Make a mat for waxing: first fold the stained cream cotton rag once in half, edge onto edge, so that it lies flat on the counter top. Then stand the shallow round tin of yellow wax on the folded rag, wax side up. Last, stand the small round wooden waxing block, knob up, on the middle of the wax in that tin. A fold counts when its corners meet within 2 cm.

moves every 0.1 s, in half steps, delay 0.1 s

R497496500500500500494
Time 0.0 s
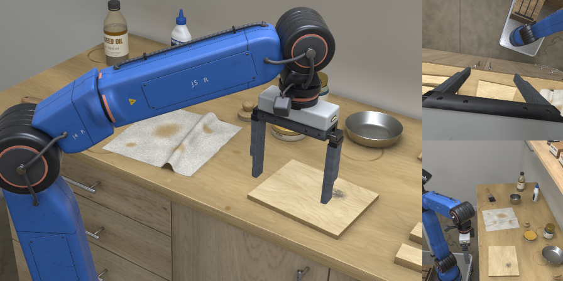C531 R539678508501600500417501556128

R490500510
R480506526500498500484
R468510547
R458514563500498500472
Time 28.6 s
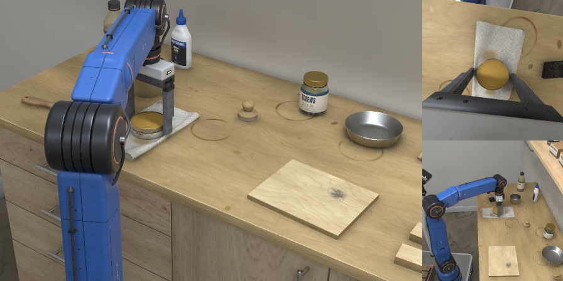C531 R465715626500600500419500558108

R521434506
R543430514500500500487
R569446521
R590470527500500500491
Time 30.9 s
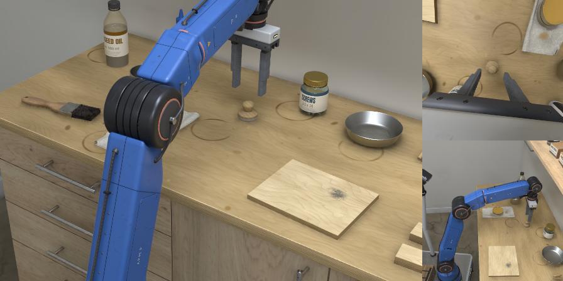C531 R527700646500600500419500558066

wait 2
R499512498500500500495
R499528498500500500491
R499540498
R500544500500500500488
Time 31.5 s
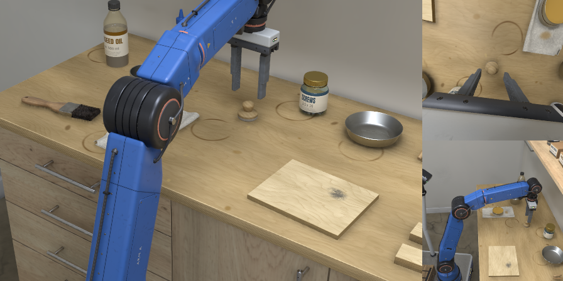C531 R527703646500600500419500558066

R500538500
R499526498
R499512498
hold
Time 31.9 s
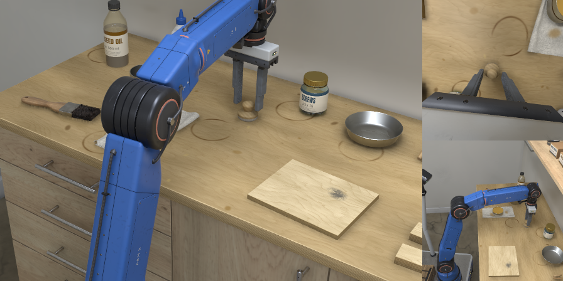C531 R527712646500600500419500558054

hold
hold
R499496498500500500471
hold
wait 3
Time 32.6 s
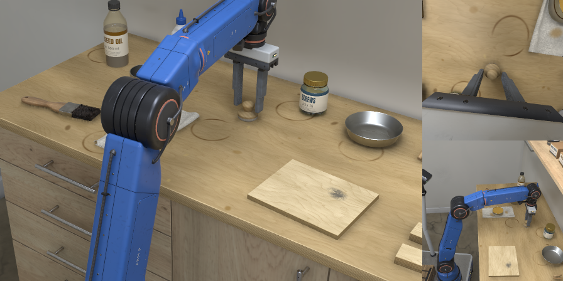C531 R527713646500600500419500558045

hold
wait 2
R496484498502500499494
R495462497
R484440493
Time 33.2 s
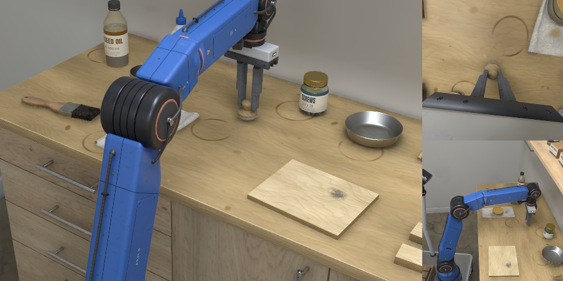C531 R527709646500600501419500558029

R467424491
R442430483
R416456473
R401478468498500501500
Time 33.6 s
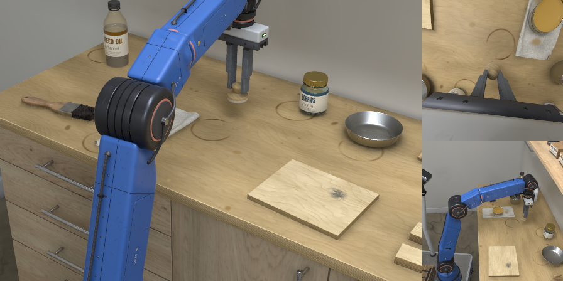C531 R518698643501600501419500558029

R395490467
R394496468
R394496468
R395496467
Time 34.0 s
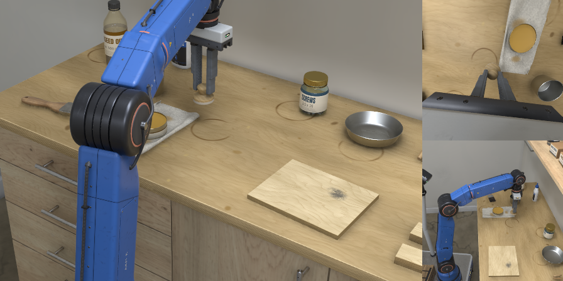C531 R496696637501600500419500558029

R395496467
R399502469
R408510472500500500500
R426518476
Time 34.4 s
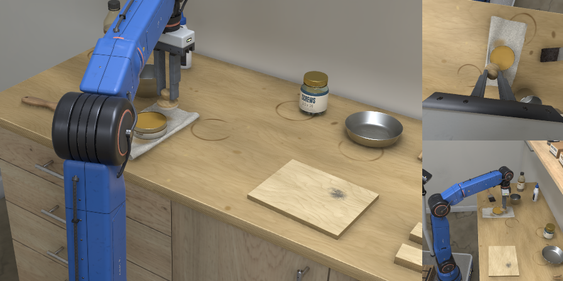C531 R474697630501600500419500558029

R449522482
R472518492
hold
hold
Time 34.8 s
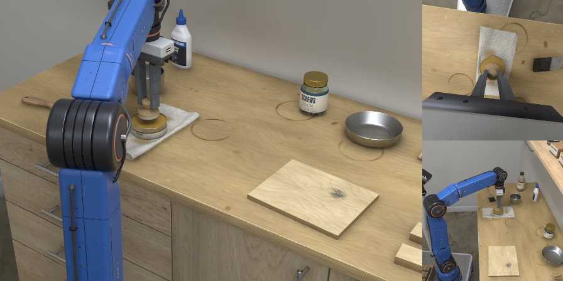C531 R465702627501600500419500558029

hold
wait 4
R500500497
R500504497
R499506498
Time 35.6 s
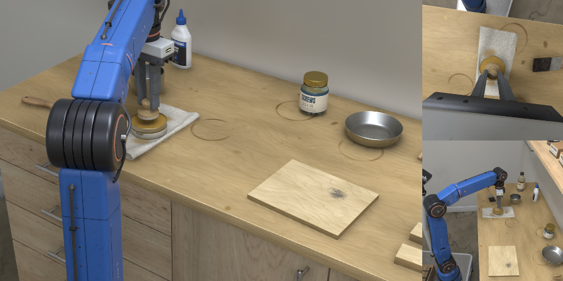C531 R465702627500600500419500558029

R497508500
R499508498
R499508498
R500508500500500500526
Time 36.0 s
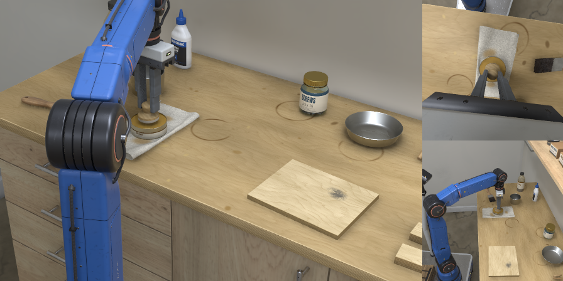C531 R465704627500600500419500558029

R499496498
hold
hold
hold
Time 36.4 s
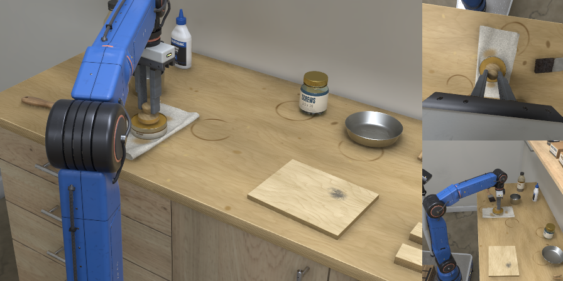C531 R465705627500600500419500558029

hold
hold
hold
R499494498
